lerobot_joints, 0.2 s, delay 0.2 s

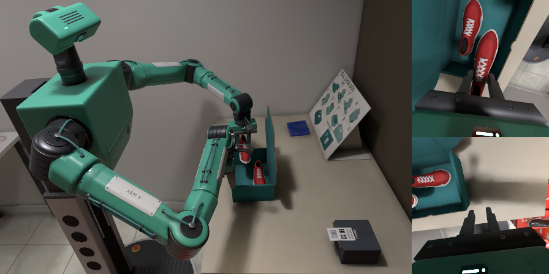R joints 60 18 -77 105 56 -99 78, 511 5 157, 13 0 -99, 4 -100 0, 25. L joints 65 50 -80 104 72 -85 -28, 554 260 138, -1 0 -100, -99 -14 1, 33. Torso joints 719. Base. Camera 583 -860 940, -14 82 -55, 99 9 -12
{"right_j1.pos": 60.2, "right_j2.pos": 18.1, "right_j3.pos": -76.6, "right_j4.pos": 105.3, "right_j5.pos": 55.6, "right_j6.pos": -98.5, "right_j7.pos": 78.1, "right_grip.pos": 23, "left_j1.pos": 64.9, "left_j2.pos": 49.9, "left_j3.pos": -79.8, "left_j4.pos": 104.4, "left_j5.pos": 72.2, "left_j6.pos": -85.3, "left_j7.pos": -28.3, "left_grip.pos": 30, "t1.pos": 718.8, "forward.pos": 0.0, "left.pos": 0.0, "turn_left.pos": 0.0}

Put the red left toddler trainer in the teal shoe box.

{"right_j1.pos": 60.2, "right_j2.pos": 18.1, "right_j3.pos": -76.6, "right_j4.pos": 105.3, "right_j5.pos": 55.5, "right_j6.pos": -98.6, "right_j7.pos": 78.2, "right_grip.pos": 23, "left_j1.pos": 61.4, "left_j2.pos": 41.8, "left_j3.pos": -82.2, "left_j4.pos": 101.0, "left_j5.pos": 67.1, "left_j6.pos": -82.6, "left_j7.pos": -28.7, "left_grip.pos": 28, "t1.pos": 718.7, "forward.pos": -0.1, "left.pos": 0.0, "turn_left.pos": 0.0}
